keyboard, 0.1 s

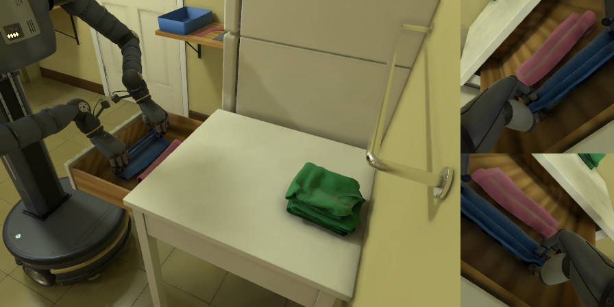R -354 709 832, -6 100 2, 94 6 -34, 5, tips 16 38 123, 21 57 125, 4 58 124, -12 54 122, -27 56 109. L -266 711 1017, -5 100 4, -85 -7 53, 4, tips 16 -39 123, 20 -58 125, 4 -58 124, -12 -53 122, -27 -56 109. Base. Camera 1422, 2 61 79, 100 -4 0

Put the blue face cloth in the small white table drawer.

R> x5 L> x4
